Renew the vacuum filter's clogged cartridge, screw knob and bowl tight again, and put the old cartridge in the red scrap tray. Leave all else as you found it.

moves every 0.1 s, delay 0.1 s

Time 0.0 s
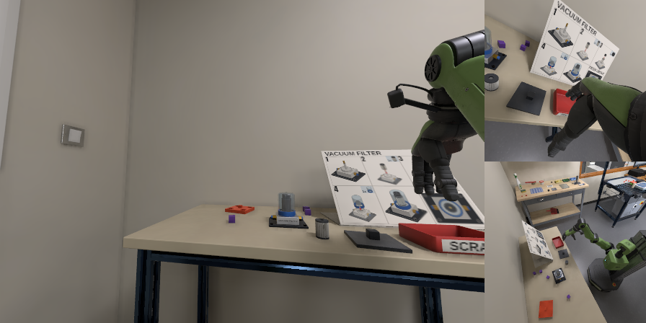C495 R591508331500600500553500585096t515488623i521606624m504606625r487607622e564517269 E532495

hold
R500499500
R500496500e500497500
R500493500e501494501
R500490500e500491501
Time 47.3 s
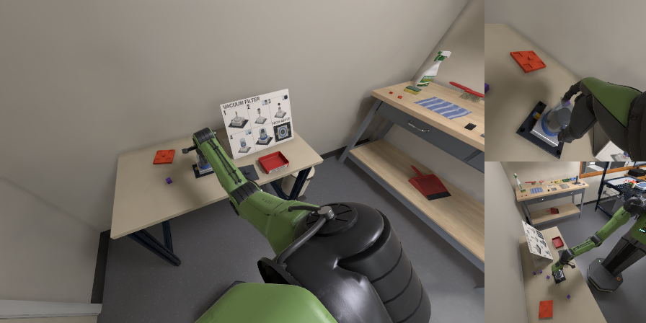C548 R449652394500600500458500591038t510511625i519583626m506543573r490540565e503615314 E462548

Rt505496499i496496499
Rt502502499i499496499
Rt500504500i499495500
Rt500505500i499495500
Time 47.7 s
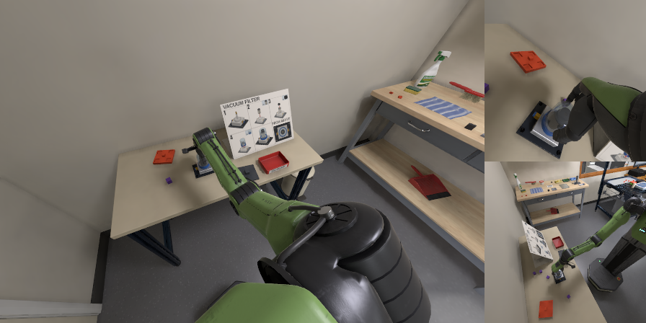C548 R449652394500600500458500591036t515511624i515580625m506543575r490540566e503615314 E462548

Rt500505500
Rt500503500i500497500m500500499
Rt500508499i501493499m500500497r500500498
Rt501512499i502489499r500500497
Rt501511499m500500497r500500497
Rt501513499i501487499m500500497r500500497
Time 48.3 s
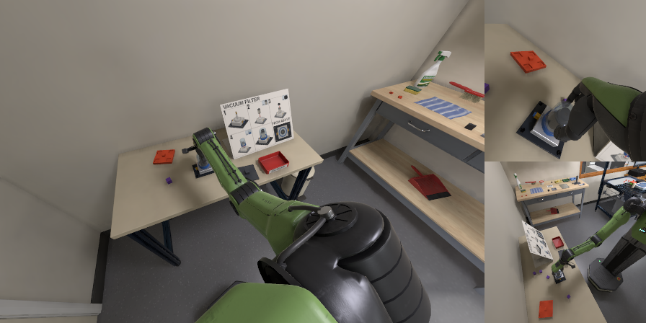C548 R449652394500600500458500591033t515513624i515578625m506543572r490540563e503615314 E462548

Rm500500497r500500497
Rm500500497r500500497
hold
Ri501488498m500500497r500501497
hold
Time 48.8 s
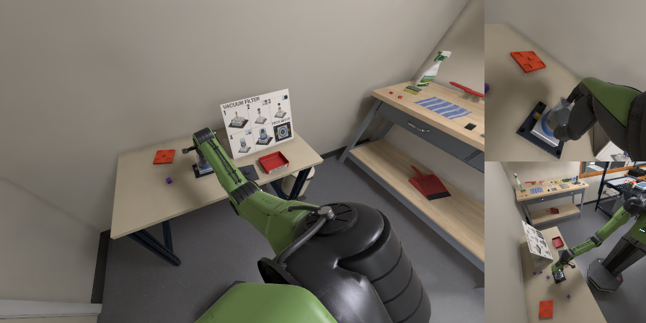C548 R449652394500600500458500591033t515513624i515578626m506544568r490540559e503615314 E462548

Rm500500497r500501498
hold
Rm500501498r500501499
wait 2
Rm500501499r499501499
hold
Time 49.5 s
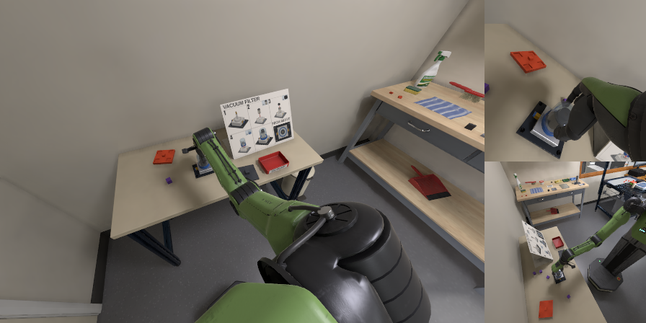C548 R449652394500600500458500591034t515513624i515578625m506545563r489543556e503615314 E462548

hold
Rt501510499i501491499m500500501r500500501
Rt500498500i500502500m500499502r500499502
Rt500495500i500505500m500499503r501499503
Rt501496500i499504500m500500503
Rt502497500i498502500r500500502
Rm500500502
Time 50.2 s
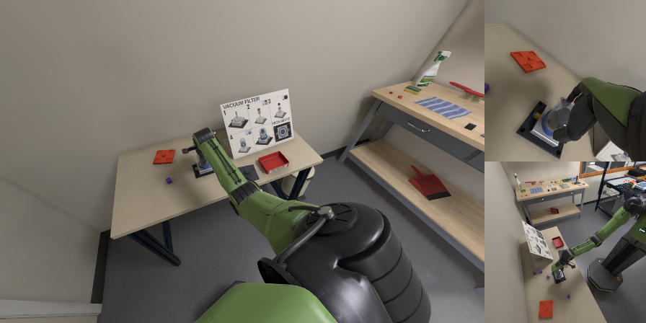C548 R449652394500600500458500591040t515509624i514582625m506545566r490542559e503615314 E462548

Rt502500500r500500502
Rt501504500i500496500m500500502
Rt501511500i501489500
Rt500516499i502484499
Rt496515498i502485498r500499501
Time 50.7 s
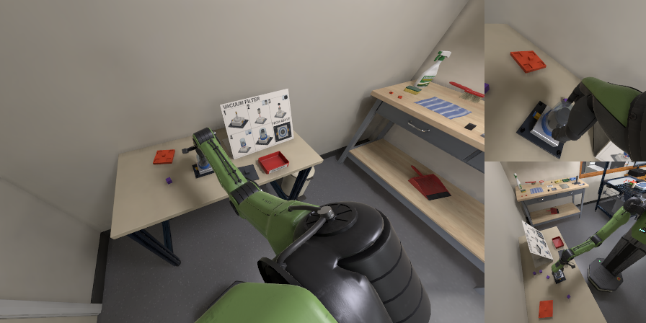C548 R449652394500600500458500591034t518512625i513579626m506545569r490542561e503615314 E462548

Ri503486498
Rt494514498i504486497m500500501
Rt493515498i506485497
Rt492516498i507485497
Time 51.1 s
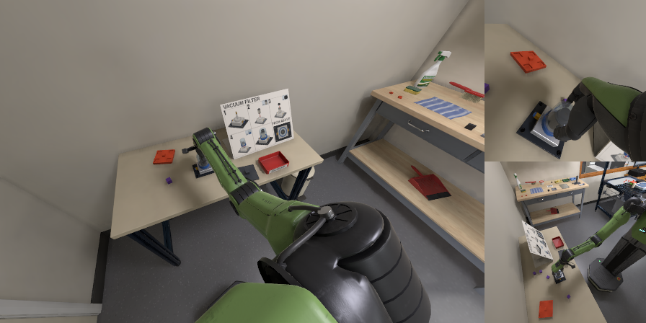C548 R449652394500600500458500591034t513513624i516578625m506545569r490541562e503615314 E462548

Rt492518499i508484498
Rt493519499i507483497
Rt495520500i505482498
Rt497520500i501483498
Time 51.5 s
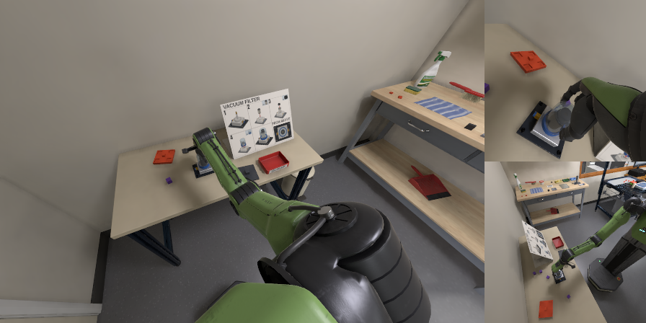C548 R449652394500600500458500591028t500517624i530574625m506545570r490541562e503615314 E462548

Rt495504500i504497500
Rt496500500i503500500
Rt497499499i503502499
Rt501498500i499504500
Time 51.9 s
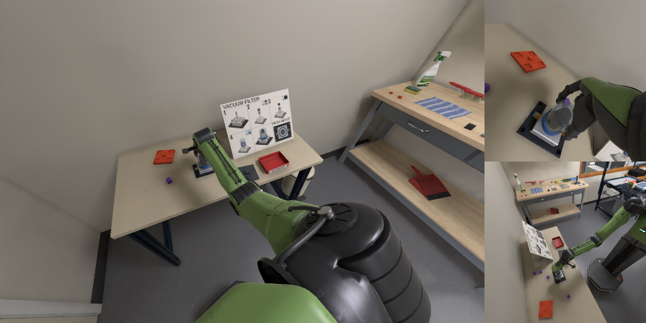C548 R449652394500600500458500591028t492516624i538572626m506545570r490541562e503615314 E462548

Rt510494501i490508500
Rt519492501i481509500
Rt522494500i478506500
Rt515499499i485500500
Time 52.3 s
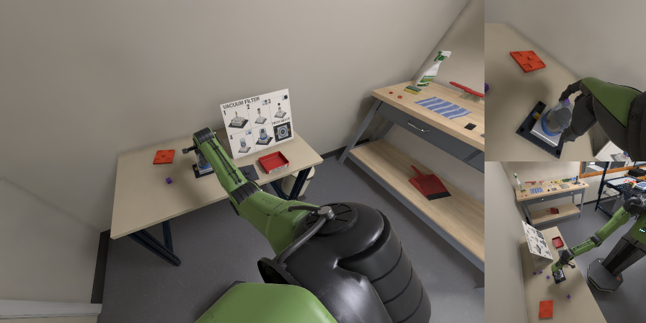C548 R449652394500600500458500591038t506511625i523582626m506545570r490541562e503615314 E462548

Rt507507499i494492500
Rt502514499i500485499
Rt501515499i502484498r500500501
Rt497514499
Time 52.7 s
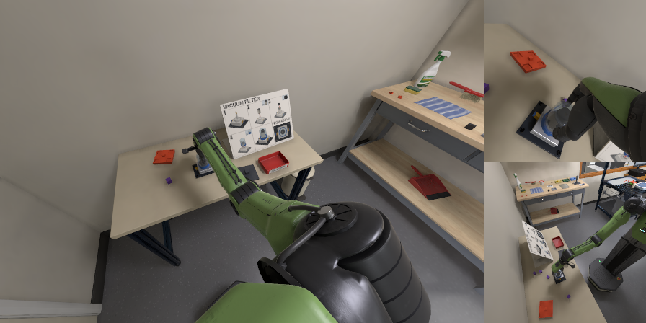C548 R449652394500600500458500591034t517513625i513578626m506545570r490541562e503615314 E462548

Rt496514499i504486498
Rt494515498i506485497
Rt493516498i508485497
Rt493517498i508484497
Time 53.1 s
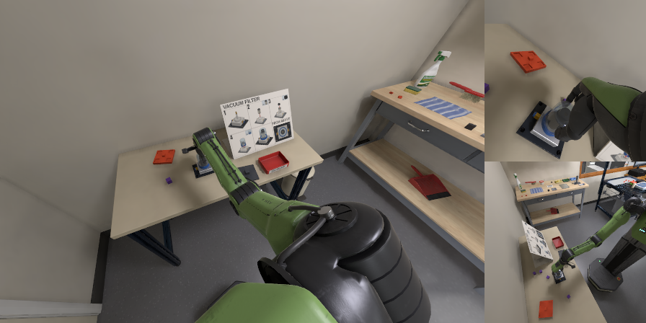C548 R449652394500600500458500591033t510514624i520578626m506545570r490541563e503615314 E462548

Rt493518499i507483497
Rt495519500i505482498
Rt497520500i502482497
Rt500519500
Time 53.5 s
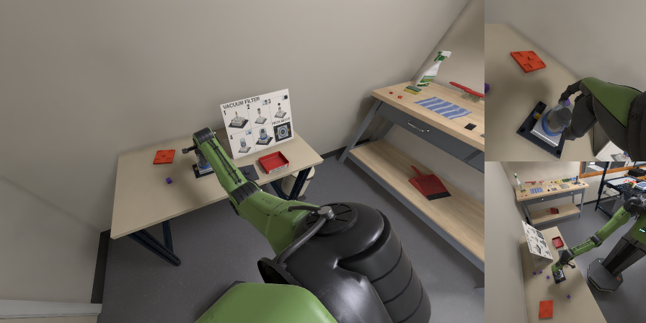C548 R449652394500600500458500591025t496519624i534573626m506545570r490541563e503615314 E462548

Rt496501500i503499500
Rt497498499i504502500
Rt499498500i502503500
Rt506495501i494506500
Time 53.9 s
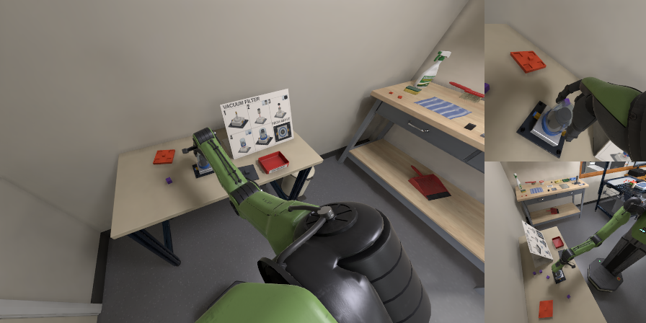C548 R449652394500600500458500591028t491516624i538574626m506545570r490541563e503615314 E462548

Rt516493501i484508500
Rt523493501i478507500
Rt519497500i482503500
Rt511503499i491496500
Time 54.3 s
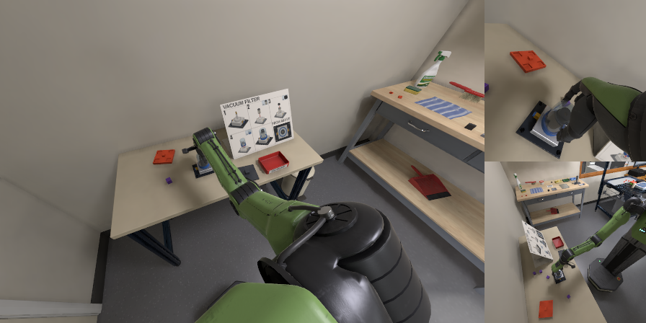C548 R449652394500600500458500591040t514509625i516583626m506545570r490541563e503615314 E462548

Rt503512499i498488499
Rt501516498i502484498
Rt497514498i502485498
Rt496514498i503486498
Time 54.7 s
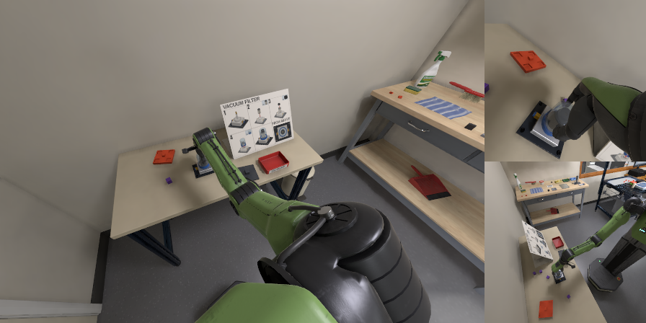C548 R449652394500600500458500591034t517513625i514578626m506545570r490541563e503615314 E462548

Rt494514498i504486498
Rt493515498i506485497
Rt492516498i507484497
Rt492518499i508483497
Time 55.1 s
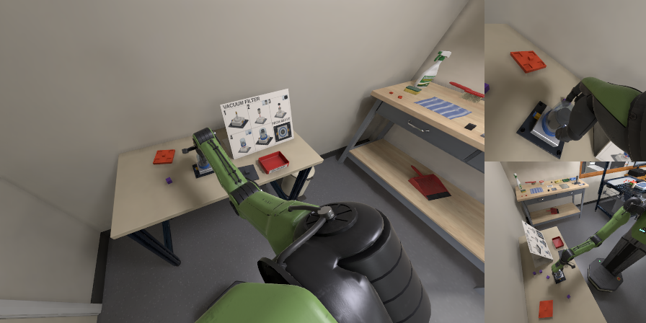C548 R449652394500600500458500591033t508513624i521577626m506545570r490541563e503615314 E462548

Rt493519499i506483497
Rt496520500i504482498
Rt499519500i501483497
Rt495503500i504497500
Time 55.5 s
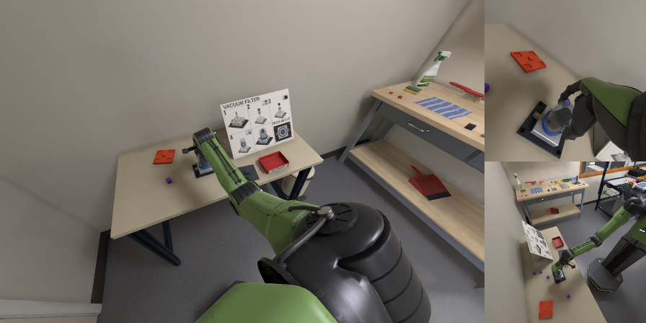C548 R449652394500600500458500591025t495519624i535572626m506545570r490541563e503615314 E462548

Rt496500500i504501500
Rt497499499i503502500
Rt502497501i497505500
Rt512493501i488508500
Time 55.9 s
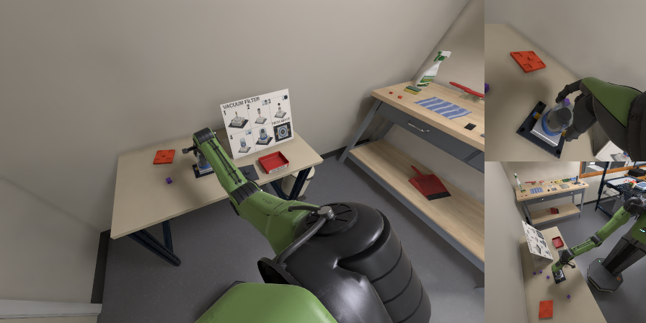C548 R449652394500600500458500591029t492516624i538574626m506545570r490541563e503615314 E462548

Rt521492501i480508500
Rt523495500i480505500
Rt514500499i487499500
Rt506509499i496491499
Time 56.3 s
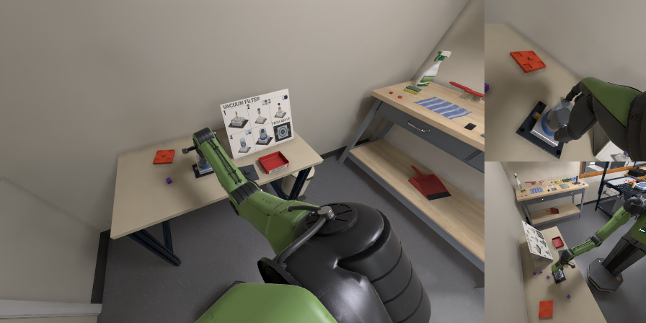C548 R449652394500600500458500591039t516510625i514582626m506545570r490541563e503615314 E462548

Rt501515498i500485498
Rt497515498i502485498
Rt496514498
Rt495514498i504486498
Rt494515499i506485498
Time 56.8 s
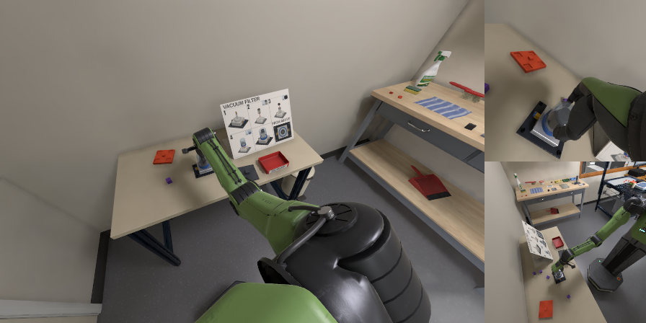C548 R449652394500600500458500591034t515513624i514578625m506545570r490541563e503615314 E462548

Rt492516499i507484498
Rt492517499i507484497
Rt493519499i507483497
Rt495520499i505482497
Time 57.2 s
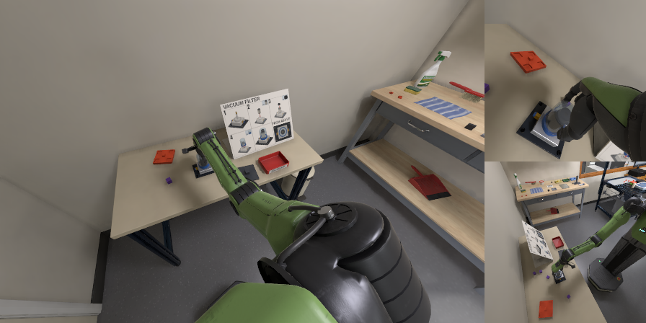C548 R449652394500600500458500591031t504515625i525576626m506545570r490541563e503615314 E462548

Rt497520499i502482497
Rt495504500i505496500
Rt496501500i504499500
Rt496499499i503502500
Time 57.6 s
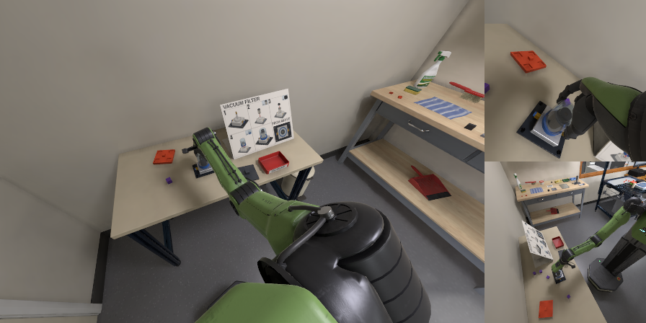C548 R449652394500600500458500591026t494518624i537572625m506545570r490541563e503615314 E462548

Rt499499500i499503500
Rt507495501i491507500
Rt518492501i483509500
Rt523494500i478507500
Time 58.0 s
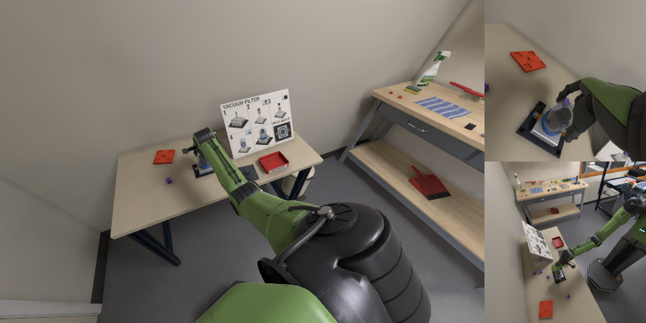C548 R449652394500600500458500591033t496513625i532578626m506545570r490541563e503615314 E462548

Rt517498499i484502500
Rt509505499i493494500
Rt503512499i500486499
Rt501516499i502484498
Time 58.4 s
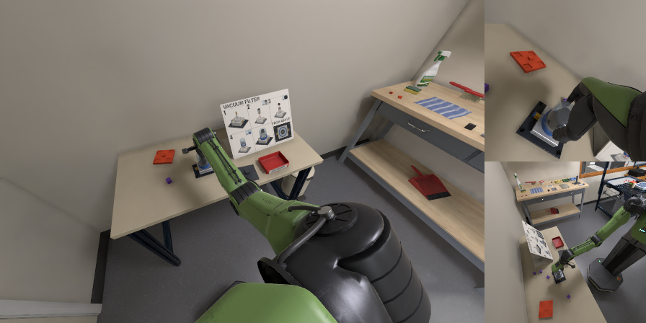C548 R449652394500600500458500591036t517512624i514579626m506545570r490541563e503615314 E462548

Rt497514499
Rt496514499i503486498
Rt494514498i505486497
Rt493515498i507485497
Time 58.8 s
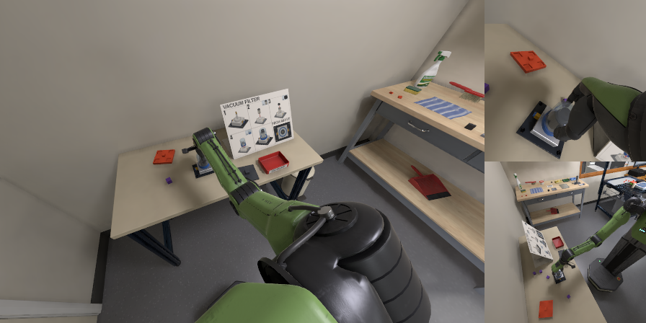C548 R449652394500600500458500591034t513513625i516578626m506545570r490541563e503615314 E462548

Rt492517498i507484497
Rt493518499i507483497
Rt494519500i505482498
Rt496520500i503482498
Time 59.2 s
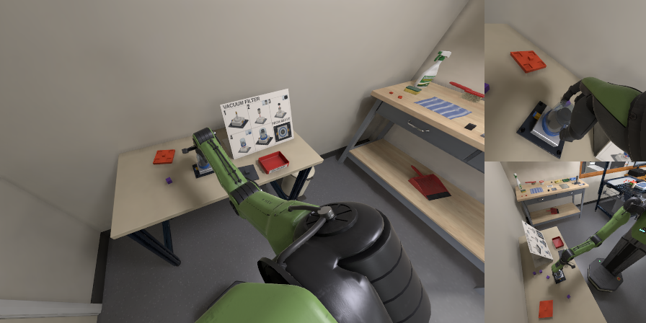C548 R449652394500600500458500591029t500516624i530575625m506545570r490541563e503615314 E462548

Rt499519500i500483498
Rt496503500i504498500
Rt496499499i504501499
Rt498498499i502502499
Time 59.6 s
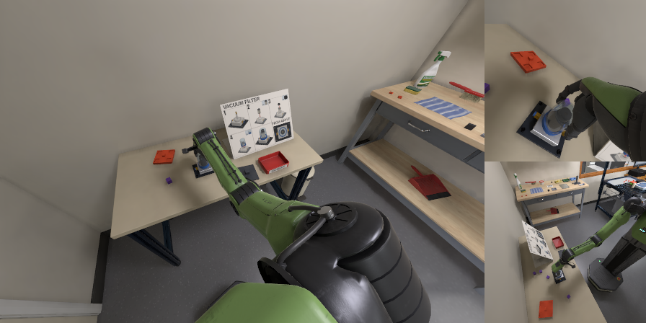C548 R449652394500600500458500591027t492517624i537573626m506545570r490541563e503615314 E462548

Rt504496501i495505500
Rt514493501i486508500
Rt522492501i479508500
Rt521495500i481505500
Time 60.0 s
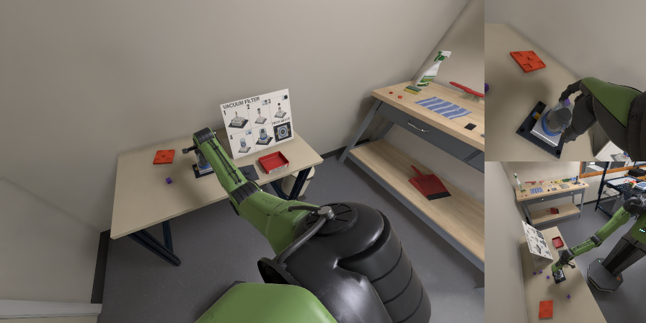C548 R449652394500600500458500591037t505511625i524581626m506545570r490541563e503615314 E462548

Rt512502499i489498500
Rt505510499i497489500
Rt501516498i501484498
Rt497515498i502485498
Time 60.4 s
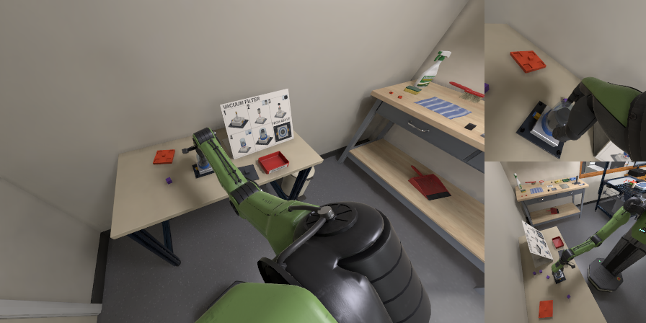C548 R449652394500600500458500591034t517513624i513578626m506545570r490541563e503615314 E462548

Ri503486498
Rt495514499i504486498
Rt494515499i507485498
Rt493516498i508484497
Rt492518499i507484497
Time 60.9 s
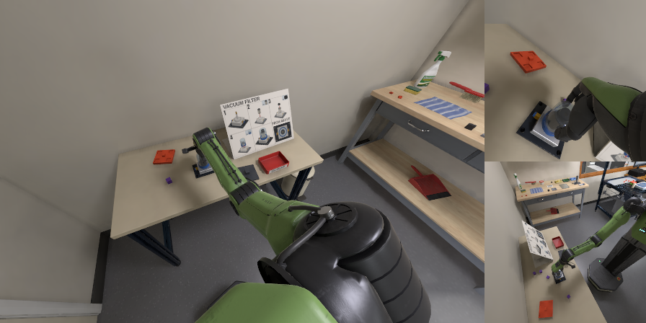C548 R449652394500600500458500591033t510513625i519578626m506545570r490541563e503615314 E462548

Rt494519499i506483497
Rt495520499i504482497
Rt498520500
Rt495504500i504496500
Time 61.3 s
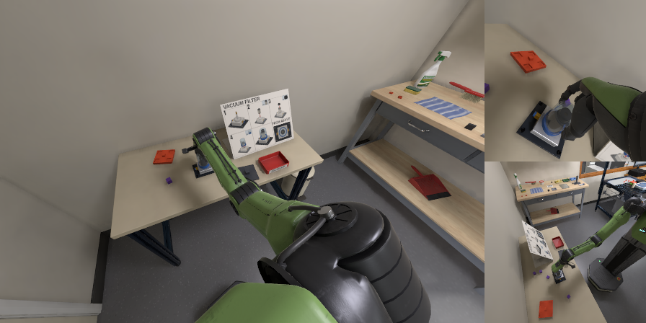C548 R449652394500600500458500591026t497518624i533573625m506545570r490541563e503615314 E462548

Rt496500500i504500500
Rt497499499i504501500
Rt501497500i499504500
Rt510494501i490508500
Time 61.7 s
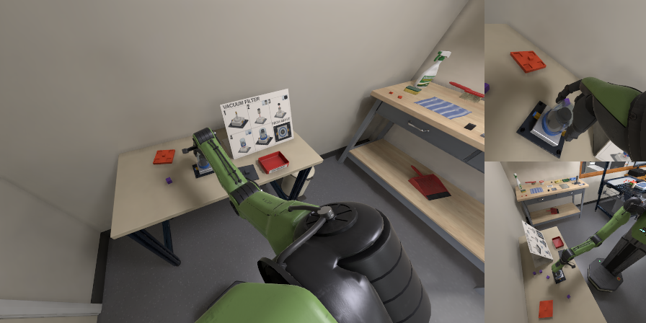C548 R449652394500600500458500591027t492517624i539573626m506545570r490541563e503615314 E462548

Rt519492501i480509500
Rt522494500i478506500
Rt516499500i486500500
Rt508507499i495492499
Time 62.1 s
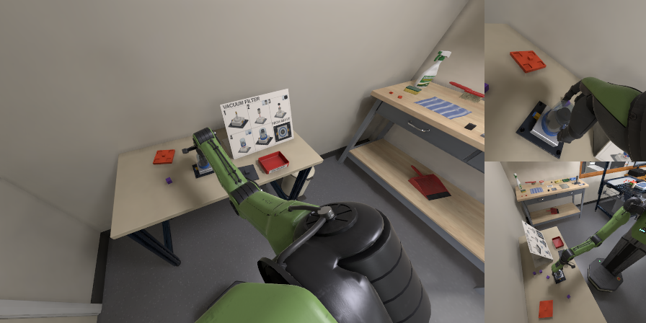C548 R449652394500600500458500591040t513509625i516583626m506545570r490541563e503615314 E462548

Rt502514499i500485499
Rt500516498i501485498
Rt496514498i502486498
Rt495514498i503486498
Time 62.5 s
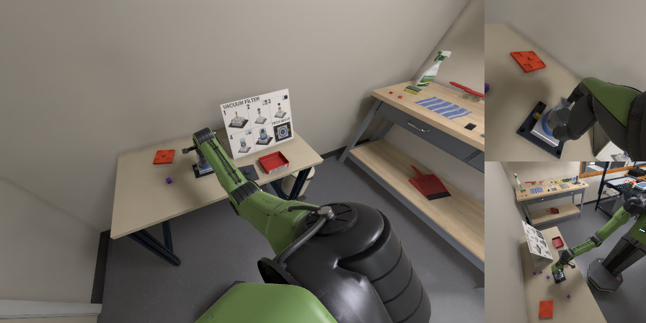C548 R449652394500600500458500591034t516513624i514578625m506545570r490541563e503615314 E462548

Rt494515499i506485498
Rt492516499i507485498
Rt492517499i508484497
Rt493519499i507483497
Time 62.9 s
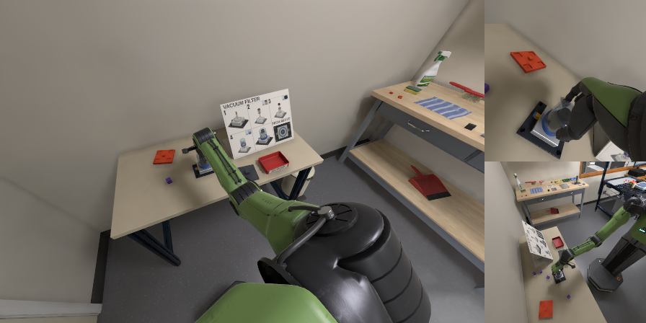C548 R449652394500600500458500591032t506514625i523577626m506545570r490541563e503615314 E462548

Rt494520499i505482497
Rt497520499i502482497
Rt500519500
Rt496502500i504499500
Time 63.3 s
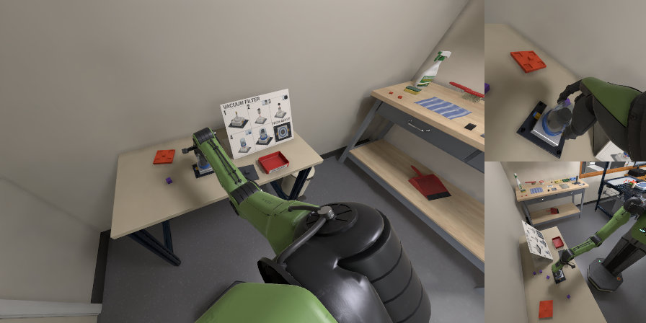C548 R449652394500600500458500591024t495519624i535572625m506545570r490541563e503615314 E462548

Rt496499499i504502500
Rt498498500i501503500
Rt506495501i494506500
Rt516493501i484508500
